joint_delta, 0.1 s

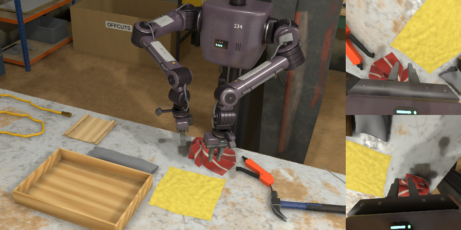R joints 91 20 -107 80 -69 8 36, 524 -54 102, -2 12 -99, -91 -42 -3, 23. L joints 97 15 -121 67 -61 23 3, 576 96 96, -5 -12 -99, 61 -79 6, 23. Torso joints 763. Base. Camera 1888 413 1114, -80 -30 -53, -37 93 3

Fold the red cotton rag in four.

R506487493516493493485500 L518488464514519511435500 T502 B500500500
